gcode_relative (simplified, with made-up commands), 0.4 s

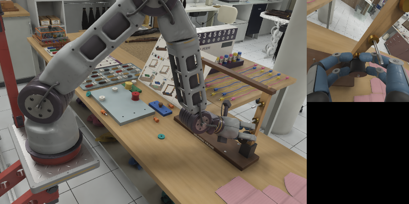R 835 -329 130, 88 -24 -42, 0 -86 50, 12, tips 19 -17 128, 18 11 126, -18 25 130, -18 -25 130. Base. Camera 120 -678 648, 54 67 -51, 81 -59 8

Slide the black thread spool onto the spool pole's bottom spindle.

G91 G1 X11.8 Y0.4 Z-0.3 A0.0 B0.0 C0.0 S12.5
